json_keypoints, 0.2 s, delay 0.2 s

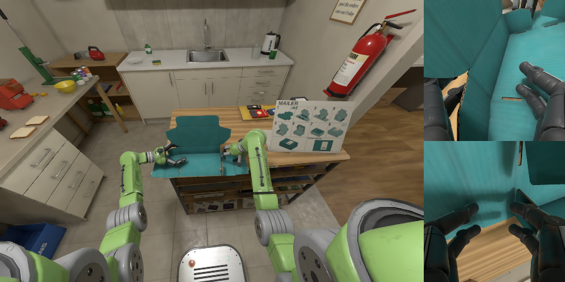R 563 -158 897, 35 27 -90, 16 93 34, 41, tips 18 -28 147, 18 29 147, -18 29 146, -18 -29 146. L 609 114 904, 30 -91 -28, -91 -18 -38, 67, tips 18 42 147, 18 -41 146, -18 -41 147, -18 42 147. Base. Head -6 48. Camera 104 -9 1547, 67 -7 -74, -10 -99 0
{"right": {"points": [521.5, -190.0, 1005.3, 558.1, -186.5, 887.0, 568.1, -129.7, 907.6], "thumb": [18.4, -28.5, 146.5], "index": [18.4, 28.8, 146.9], "middle": [-18.4, 29.0, 146.3], "ring": [-18.4, -29.0, 146.3]}, "left": {"points": [572.9, 223.9, 937.5, 569.9, 106.5, 887.7, 648.4, 122.4, 920.7], "thumb": [18.4, 41.7, 146.8], "index": [18.4, -40.9, 146.3], "middle": [-18.4, -41.3, 146.6], "ring": [-18.4, 41.6, 146.8]}, "base": [0.0, 0.0, 0.000], "head": [-0.100, 0.841]}

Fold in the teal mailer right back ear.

{"right": {"points": [515.7, -138.4, 1004.8, 552.7, -134.4, 886.7, 556.3, -76.0, 905.8], "index": [18.4, 29.5, 147.1], "middle": [-18.4, 29.5, 146.2], "ring": [-18.4, -29.8, 146.3]}, "left": {"points": [570.2, 221.8, 920.3, 569.1, 105.3, 869.0, 645.5, 120.4, 904.0], "thumb": [18.8, 41.7, 146.8], "index": [18.4, -39.8, 146.3], "middle": [-18.4, -41.2, 146.6], "ring": [-18.4, 59.3, 146.1]}, "base": [0.1, 0.0, 0.000], "head": [-0.102, 0.841]}
